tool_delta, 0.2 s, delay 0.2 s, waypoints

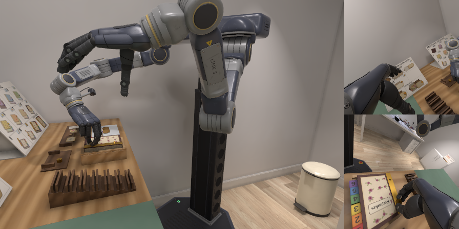R -296 288 679, -1 100 0, 88 1 -48, 9, tips 15 34 124, 24 58 125, 7 58 125, -10 40 59, -21 40 54. L -152 33 404, -47 87 17, 88 44 16, 96, tips 15 12 123, 21 -106 124, 4 -106 125, -13 -107 122, -28 -104 102. Base. Camera 371, 0 25 97, 100 -2 0

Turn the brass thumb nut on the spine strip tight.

R500499500499500580491t502517494i498492497m499492496r500501498l500500499 L500500500499501501500 B500500500
